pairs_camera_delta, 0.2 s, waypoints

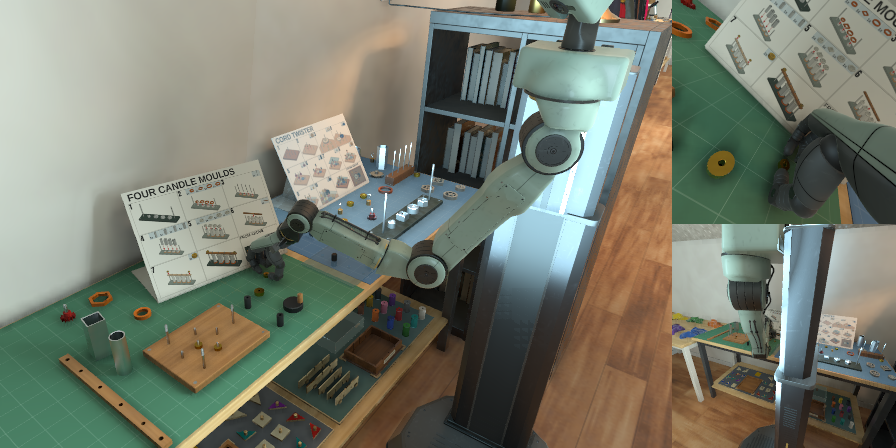R -203 151 1438, -3 88 47, -80 -31 52, 14, tips 22 33 129, 24 79 131, 8 53 90, -13 48 79. Base. Camera 821, 3 -88 -47

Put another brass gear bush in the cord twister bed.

position x=+0 y=+4 z=+2 rotation rx=+0.0 ry=+0.0 rz=+0.1 grip=-1 thumb thumb_x=+0 thumb_y=+0 thumb_z=+0 index index_x=+0 index_y=+0 index_z=+0 middle middle_x=+0 middle_y=+0 middle_z=+1 ring ring_x=+0 ring_y=+0 ring_z=-1 | base forward=+0 left=+0 turn_left=+0.0
